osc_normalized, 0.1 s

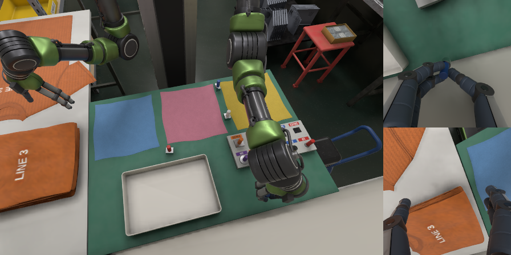R 258 -498 148, 0 0 -100, 34 94 0, 126, tips 0 -75 146, 12 74 147, -12 74 147. L 732 141 120, 9 -3 -100, 38 93 1, 2, tips 0 9 145, 12 -12 146, -12 -9 146. Base. Camera 758 -100 707, -45 11 -89, 23 97 0

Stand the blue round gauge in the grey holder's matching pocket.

[0.000, 0.000, 0.000, 0.000, 0.000, 0.000, -1.00, 0.000, 0.000, 0.000, 0.000, 0.000, 0.000, 0.000, 0.000, 0.000, -0.046, 0.071, 0.007, 0.000, 0.000, -0.014, 1.00, 0.000, 0.000, 0.000, 0.000, 0.000, 0.000, 0.000, 0.000, 0.000, 0.000, 0.000, 0.000]
